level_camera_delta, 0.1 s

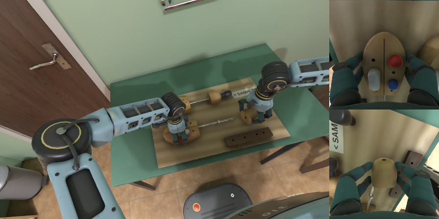R 270 606 318, 0 100 0, 47 0 -88, 43, tips 19 -30 130, 19 29 131, -19 33 131, -19 -34 131. L -41 639 269, 0 100 0, -20 0 98, 79, tips 19 47 131, 19 -48 132, -19 -50 131, -19 51 131. Base. Camera 677, -13 85 52, 99 15 0

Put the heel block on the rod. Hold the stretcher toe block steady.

R482509507500529500485t500510498i500482496m500477494r500524494 L500500500500500500485t500486500i500523499m500527500r500473500 B500500500
